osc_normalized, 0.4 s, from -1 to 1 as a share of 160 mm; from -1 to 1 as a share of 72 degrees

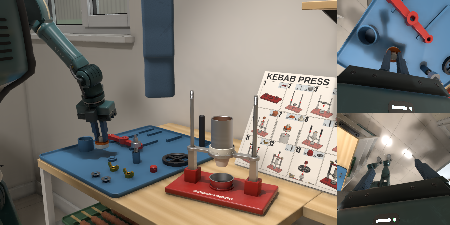R 377 -325 383, 0 0 -100, 0 -100 0, 110. L 189 513 66, 8 24 -97, 95 -32 0, 17. Base. Camera 376 -652 425, 3 97 -24, 100 -3 -2

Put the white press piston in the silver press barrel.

[0.000, 0.000, 0.000, 0.000, 0.000, 0.000, -1.00, 0.559, 0.064, 0.162, -0.007, 0.003, -0.062, 0.84, 0.000, 0.000, 0.000]
